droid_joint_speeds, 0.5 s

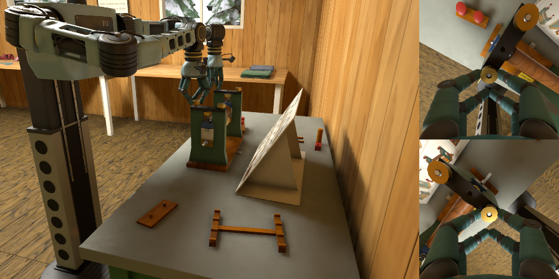R joints 76 4 -76 83 -106 101 34, 439 64 244, 0 0 -100, -74 -67 0, 21, tips 18 -18 130, 19 19 130, -19 6 126, -19 -7 126. L joints 92 74 -93 111 -91 89 -22, 435 340 243, 0 1 -100, 51 -86 -1, 20, tips 19 18 131, 19 -18 131, -19 -6 127, -19 6 127. Torso joints 766. Base. Camera 778 -890 481, -26 90 -36, 96 29 1

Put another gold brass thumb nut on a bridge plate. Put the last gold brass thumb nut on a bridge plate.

[-0.06, -0.08, 0.13, -0.20, -0.13, 0.07, 2.04, 0.95, 0.000, 0.000, 0.000, 0.000, 0.000, 0.000, 0.000, 0.000, 0.000, 0.000, 0.000, 0.000, -0.07, 0.05, 0.09, -0.08, -0.01, 0.01, -2.34, 0.95, 0.000, 0.000, 0.000, 0.000, 0.000, 0.000, 0.000, 0.000, 0.000, 0.000, 0.000, 0.000, 0.000, 0.000, 0.000, 0.000]
